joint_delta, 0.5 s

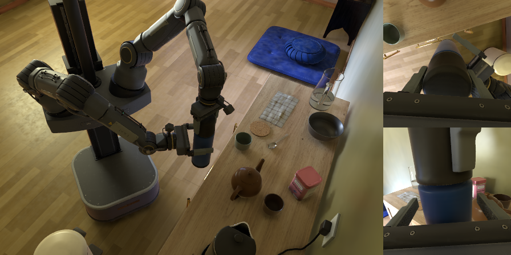R joints -26 76 7 79 -52 -49 10, 533 297 181, 32 95 0, 95 -32 0, 110. L joints 21 32 32 76 -37 80 -153, 530 284 256, 0 -1 -100, 21 -98 0, 72. Torso joints 537. Camera 1129 -126 1062, -57 34 -75, 46 89 5

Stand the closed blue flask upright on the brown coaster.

R561416472671479411455500 L477477506423515592484490
